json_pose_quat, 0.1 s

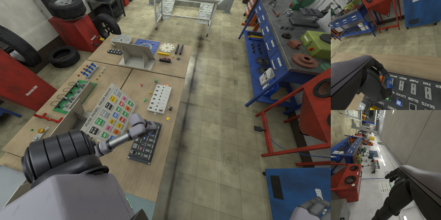R 509 -376 1269, 72 -62 -30, 67 53 52, 96, tips 15 -12 123, 26 105 124, 5 106 125, -16 106 122, -40 102 103. L 266 313 961, -30 -4 -95, -94 19 29, 12, tips 12 -28 124, 22 -64 125, 5 -45 63, -12 -43 56, -28 -41 51. Base. Camera 201 51 1763, 31 38 -87, 78 -63 0
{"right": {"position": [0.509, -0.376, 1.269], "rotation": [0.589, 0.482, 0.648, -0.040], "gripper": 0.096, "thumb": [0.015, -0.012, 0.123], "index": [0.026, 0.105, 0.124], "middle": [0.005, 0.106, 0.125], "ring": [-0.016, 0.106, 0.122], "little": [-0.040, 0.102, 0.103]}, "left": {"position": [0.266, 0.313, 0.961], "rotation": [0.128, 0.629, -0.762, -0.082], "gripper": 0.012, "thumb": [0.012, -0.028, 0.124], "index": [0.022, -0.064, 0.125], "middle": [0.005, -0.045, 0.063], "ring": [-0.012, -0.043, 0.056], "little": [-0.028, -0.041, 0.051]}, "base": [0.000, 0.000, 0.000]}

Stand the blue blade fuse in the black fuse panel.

{"left": {"position": [0.244, 0.294, 0.961], "rotation": [0.186, 0.581, -0.791, -0.049], "gripper": 0.000, "thumb": [0.019, -0.052, 0.116], "index": [0.020, -0.041, 0.115]}}
